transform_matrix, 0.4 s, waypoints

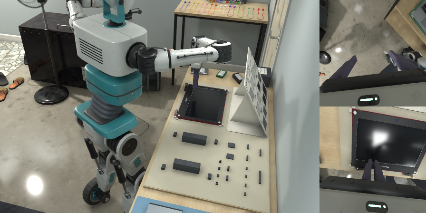R 461 -179 80, 0 0 -100, -87 -50 1, 10. L 452 382 149, 0 0 -100, -17 -98 0, 128. Base. Camera -753 -1104 1003, 58 57 -58, 71 -70 1
right matrix: 0.497 -0.868 -0.004 0.461 -0.868 -0.497 -0.004 -0.179 0.001 0.006 -1.000 0.080; gripper: 0.010
left matrix: 0.985 -0.173 0.005 0.452 -0.173 -0.985 0.000 0.382 0.004 -0.001 -1.000 0.149; gripper: 0.128
base: 0.000 0.000 0.000

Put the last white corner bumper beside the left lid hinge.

right matrix: 0.499 -0.867 0.003 0.514 -0.867 -0.499 0.000 -0.109 0.001 -0.003 -1.000 0.070; gripper: 0.008
left matrix: 0.985 -0.173 0.004 0.452 -0.173 -0.985 -0.001 0.382 0.004 0.001 -1.000 0.149
